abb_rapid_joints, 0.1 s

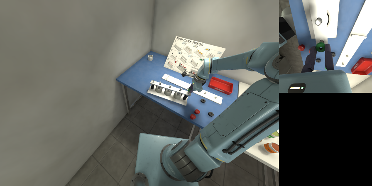R joints 49 27 41 113 -29 55 82, 488 -110 138, 2 12 -99, 99 -13 0, 24. Torso joints 507. Camera 14 194 638, 61 8 -79, 13 -99 0
MoveAbsJ [48.5,27.0,40.9,113.0,-29.0,54.8,82.1], vmax, fine, tool0;
g_MoveTo 24.0;
Set_torso [507.4];

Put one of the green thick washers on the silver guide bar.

MoveAbsJ [47.5,27.9,39.9,113.5,-29.5,53.3,83.3], vmax, fine, tool0;
g_MoveTo 0.0;
